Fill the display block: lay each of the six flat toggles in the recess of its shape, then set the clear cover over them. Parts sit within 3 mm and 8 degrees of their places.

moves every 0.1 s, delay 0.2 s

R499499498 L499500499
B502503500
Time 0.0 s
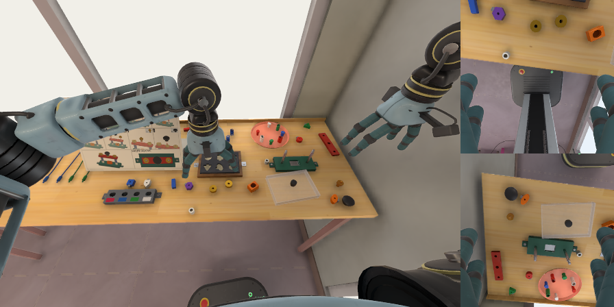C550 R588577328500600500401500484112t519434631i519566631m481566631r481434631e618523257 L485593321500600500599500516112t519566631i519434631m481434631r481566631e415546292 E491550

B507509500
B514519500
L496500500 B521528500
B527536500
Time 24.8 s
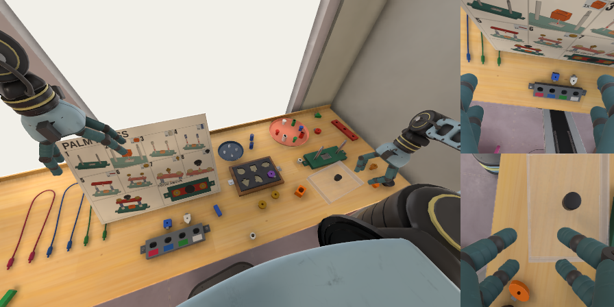C552 R631636335465593492478500597038t519473631i519527631m481527631r481473631e617554277 L419577313500600500590500543112t519566631i519434631m481434631r481566631e385542247 E475552

R520513499501508498500
hold
R502500499
hold
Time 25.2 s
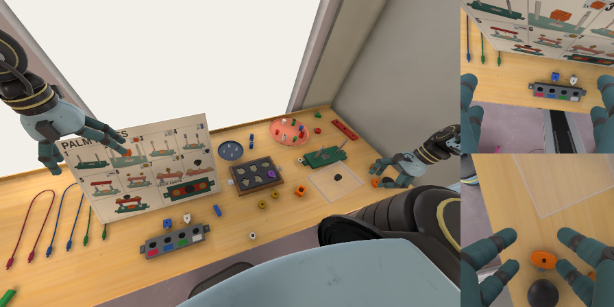C552 R640642335465594498495500600038t519473631i519527631m481527631r481473631e616556282 L419577313500600500590500543112t519566631i519434631m481434631r481566631e385542247 E475552

hold
R499501500t500505500i500495500m500496500r500505500
R499503500
R499504500i500495500r500505500e497497509
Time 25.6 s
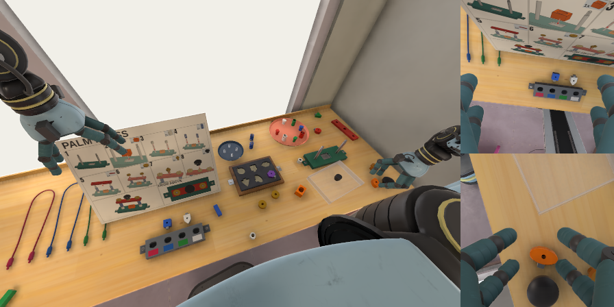C552 R640642335466594498495500600037t519474631i519527631m481527631r481473631e616556283 L419577313500600500590500543112t519566631i519434631m481434631r481566631e385542247 E475552

R499505499t500505500i500495500m500496500r500505500
R499506499i500495500m500496500r500505500
R499506499t500505500i500495500r500505500
R499506499t500505500i500495500m500496500r500505500
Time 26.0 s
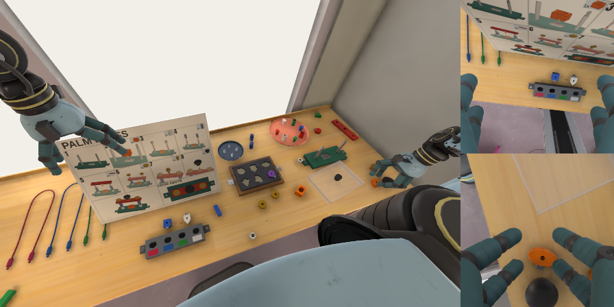C552 R640644335466594498495500600024t519480631i519520631m481522631r481480631e615555286 L419577313500600500590500543112t519566631i519434631m481434631r481566631e385542247 E475552

R499506499i500495500m500496500r500505500
R500505499t500504500i500495500r500505500
R500503498t500505500i500495500m500496500r500505500
Ri500495500m500496501r500505500
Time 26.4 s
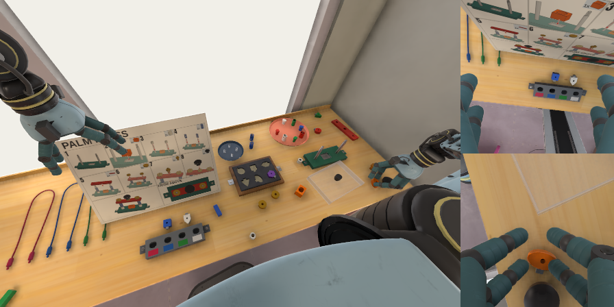C552 R640647335466594498495500600015t519485631i519516631m481518631r481484631e613556289 L419577313500600500590500543112t519566631i519434631m481434631r481566631e385542247 E475552

R499500497t500504500r500504500e500497504
R498500493m500497501
R497500489m500495500
R496500485t500502499i500496498m500497499r500504498
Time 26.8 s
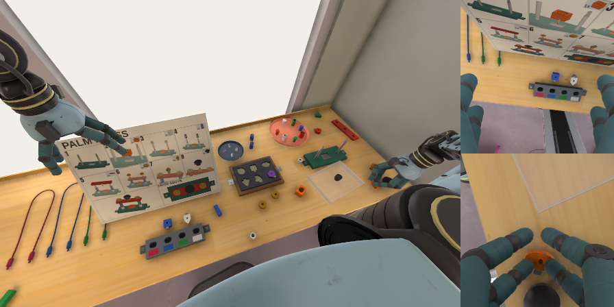C552 R641647335466594498495500600004t519490631i519510631m481513631r481490631e614555289 L419577313500600500590500543112t519566631i519434631m481434631r481566631e385542247 E475552

R496500483t500500501i500499500m500498500r500501500
R497500483t500500501m500499501
R497499484i500501501r500499501
R498495489
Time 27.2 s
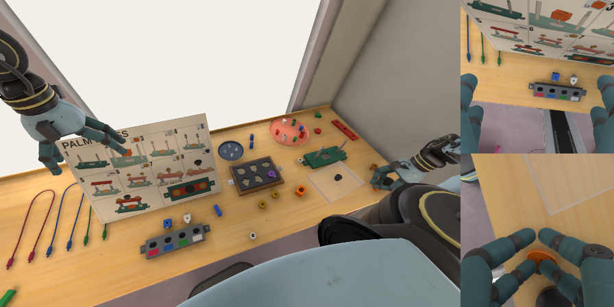C552 R639647330466594498495500600002t519491631i519509631m481509630r481491631e616553283 L419577313500600500590500543112t519566631i519434631m481434631r481566631e385542247 E475552

R498492494t500500499
R499489498
R499488498
R499491499
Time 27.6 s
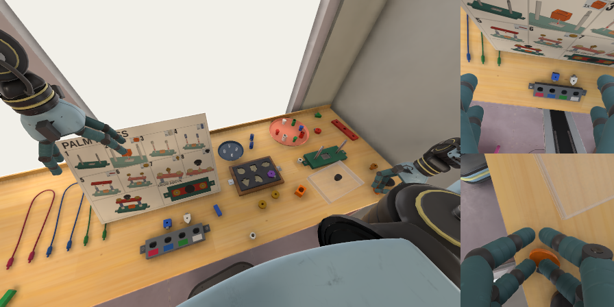C552 R639645327466594498495500600003t519491631i519509631m481509631r481491631e617552278 L419577313500600500590500543112t519566631i519434631m481434631r481566631e385542247 E475552

hold
hold
hold
hold
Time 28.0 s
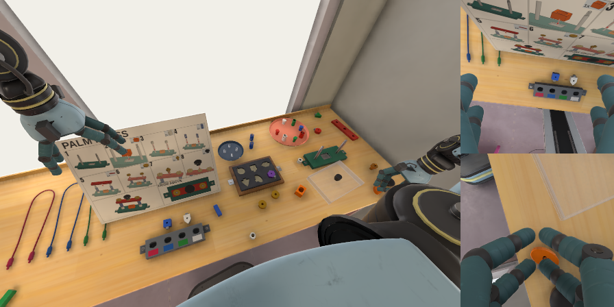C552 R639643328466594498495500600003t519491631i519509631m481509631r481491631e617551277 L419577313500600500590500543112t519566631i519434631m481434631r481566631e385542247 E475552

hold
R499498498
hold
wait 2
R499496498500493500500t500494501i500506500m500506500r500494500
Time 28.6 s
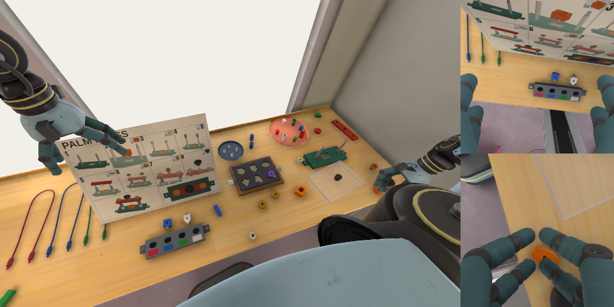C552 R639643327466594498495500600003t519491631i519509631m481509631r481491631e617551277 L419577313500600500591500543112t519566631i519434631m481434631r481566631e385542247 E475552

R499493498500486500500t500482501i500518500m500518500r500482500
R499490497500477500500t500482500i500518500m500518500r500482500
R500490497500469500500
R501494499500462500500
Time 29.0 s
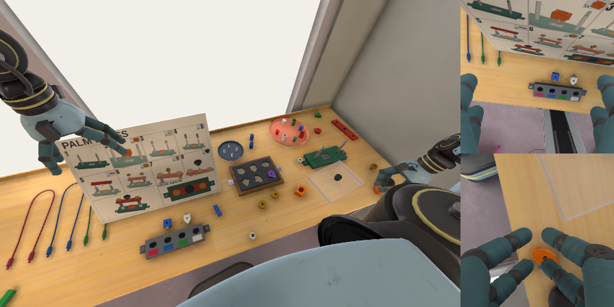C552 R639641327466594493480500598029t519477632i519522632m481522632r481478632e617550278 L419577313500600500590500543112t519566631i519434631m481434631r481566631e385542247 E475552

R502498500500458500500
R502504500500456500500
R503507499500456500500
R503509498500458500500
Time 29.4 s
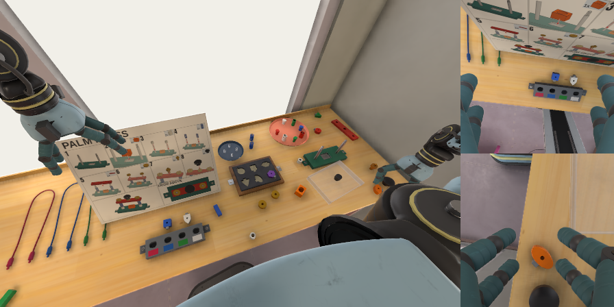C552 R639640327472594481442500582040t519472631i519528631m481528631r481472631e616551284 L419577313500600500590500543112t519566631i519434631m481434631r481566631e385542247 E475552

R503509498500462500500
R502509497500469499500
R501508498500476499500
R501505498500486500500
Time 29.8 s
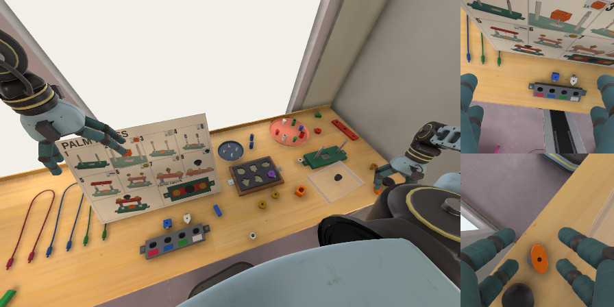C552 R641644326485594470410499544040t519472631i519528631m481528631r481472631e614552288 L419577313500600500591500543112t519566631i519434631m481434631r481566631e385542247 E475552

R500502499500493500500
hold
hold
hold
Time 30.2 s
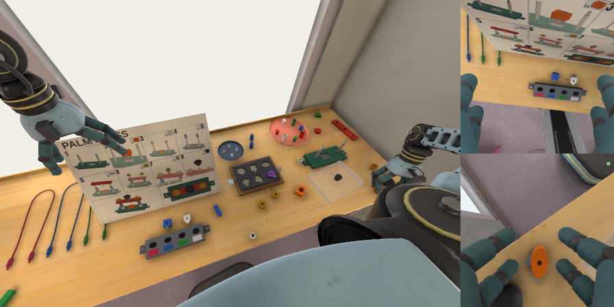C552 R642646326490594467404500528040t519472631i519528631m481528631r481472631e614552289 L419577313500600500590500543112t519566631i519434631m481434631r481566631e385542247 E475552

R500504499500504500500i500498499m500498499r500502499
R500508499500506500500t500504499i500492498m500492498r500508498
R500510499500506500500t500501500i500499500m500499500r500501500
R500509499t500505499i500492498m500492498r500508498
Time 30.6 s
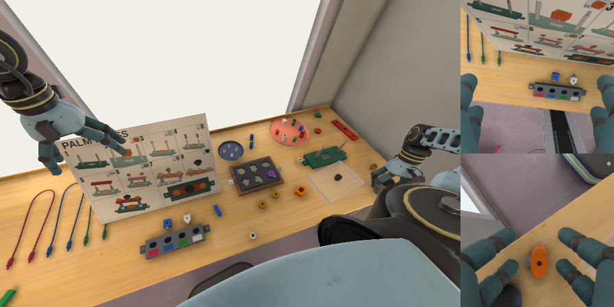C552 R642648326489594467405500532035t519473631i519525630m481524630r481475630e613553290 L419577313500600500590500543112t519566631i519434631m481434631r481566631e385542247 E475552

Rt500500501i500502501m500502501r500498501
R500502499
Rm500504501
hold
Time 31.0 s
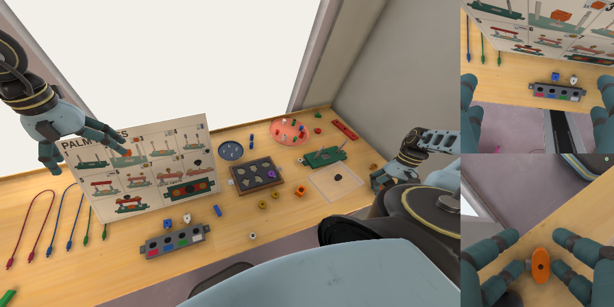C552 R642650326488594467406500533033t519474631i519524631m481524631r481476631e612554292 L419577313500600500591500543112t519566631i519434631m481434631r481566631e385542247 E475552

hold
Rt500506500i500495500m500495500r500505500
Rm500495500
Rt500506500i500495500m500495500r500505500
Rt500503499i500496499m500496499r500504499
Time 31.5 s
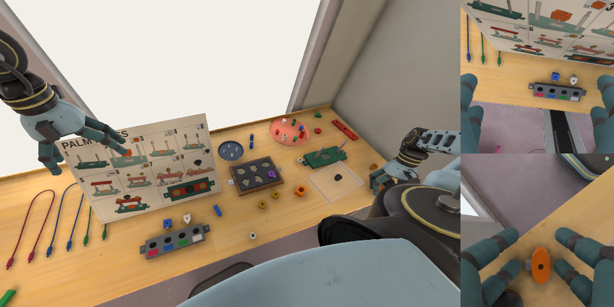C552 R642650326488594468406500533029t519478631i519523631m481523631r481477631e612554292 L419577313500600500590500543112t519566631i519434631m481434631r481566631e385542247 E475552

Rt500509497i500487496m500487496r500513496
Rt500513495i500480492m500479492r500521492
R499497498i500483493m500481493r500519493
R499493498t500494503i500508503m500500501r500501501
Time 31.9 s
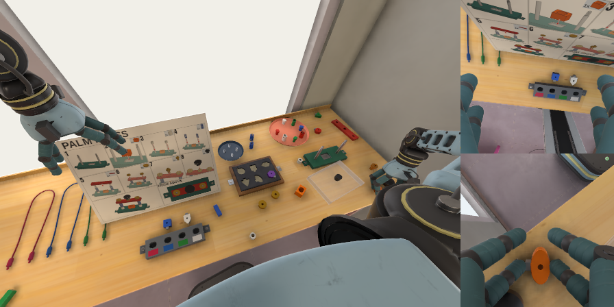C552 R642650326488594468406500533008t519487629i519511628m481519630r481481631e612554292 L419577313500600500590500543112t519566631i519434631m481434631r481566631e385542247 E475552

R499485499t500490504m500500501
R499474499500499500500i500513505r500501500
R497460500500490500500m500498500
R495445502500475500500e512487468
